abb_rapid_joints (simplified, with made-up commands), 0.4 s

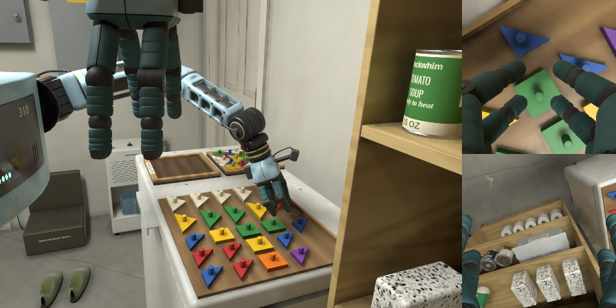R joints -17 137 46 90 137 -105 -57, 406 -268 398, 0 0 -100, 0 100 0, 112, tips 19 -66 131, 19 66 131, -19 66 131, -19 -66 131. L joints 108 36 -124 84 -88 48 -53, 629 195 75, 41 -9 -91, -20 -98 0, 22, tips 19 19 131, 19 -19 131, -19 -19 131, -19 19 131. Torso joints 682. Base. Camera 474 -575 473, 4 95 -32, 100 -3 2
T_ROB_R: MoveAbsJ [-16.8,137.0,45.9,90.1,136.6,-105.4,-56.8], v10, fine, tool0;
T_ROB_R: g_MoveTo 111.7;
T_ROB_R: Set_thumb [18.6,-65.8,131.2];
T_ROB_R: Set_index [18.6,65.7,131.2];
T_ROB_R: Set_middle [-18.6,65.7,131.2];
T_ROB_R: Set_ring [-18.6,-65.7,131.2];
T_ROB_L: MoveAbsJ [108.1,36.0,-124.5,83.9,-87.6,47.7,-53.2], v10, fine, tool0;
T_ROB_L: g_MoveTo 22.1;
T_ROB_L: Set_thumb [18.6,19.2,131.2];
T_ROB_L: Set_index [18.6,-19.1,131.0];
T_ROB_L: Set_middle [-18.6,-19.1,131.0];
T_ROB_L: Set_ring [-18.6,19.2,130.9];
Set_torso [681.6];
Set_base [0.0,0.0,0.0];

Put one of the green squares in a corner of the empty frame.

T_ROB_R: MoveAbsJ [-16.9,137.0,45.9,90.0,136.6,-105.4,-56.9], v10, fine, tool0;
T_ROB_L: MoveAbsJ [105.8,35.4,-125.2,83.0,-89.1,45.5,-52.5], v40, fine, tool0;
T_ROB_L: g_MoveTo 22.5;
T_ROB_L: Set_thumb [18.6,19.4,131.2];
T_ROB_L: Set_index [18.6,-19.5,131.1];
T_ROB_L: Set_middle [-18.6,-19.5,131.1];
T_ROB_L: Set_ring [-18.6,19.5,131.0];
Set_base [-0.1,0.2,0.0];
